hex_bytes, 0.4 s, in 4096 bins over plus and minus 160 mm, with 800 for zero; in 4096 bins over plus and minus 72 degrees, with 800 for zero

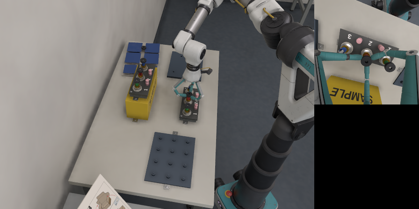R 171 1009 964, 0 100 0, -36 0 -93, 25, tips 0 -20 166, 16 9 166, -15 10 166. Base. Camera 1063, 1 74 67, 100 -2 0

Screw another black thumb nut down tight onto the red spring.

7FB8067E98007FF4B0D1F8007DB80082481B8027DF810801800800800
